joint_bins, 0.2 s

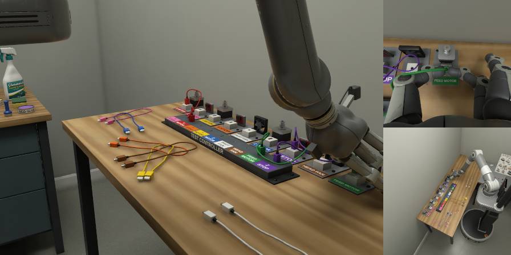R joints 54 69 14 95 -39 -27 100, 638 -377 48, 69 -9 -72, -11 -99 1, 4, tips 0 -16 158, 30 95 176, 0 11 161, -30 95 176. Torso joints 968. Base. Camera -84 -749 378, 57 76 -31, 80 -60 -1

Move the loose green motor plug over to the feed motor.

128 127 128 129 128 128 128 0 128 128 128 128 129 128 128 129 130 128 128 128 128 128 128 128
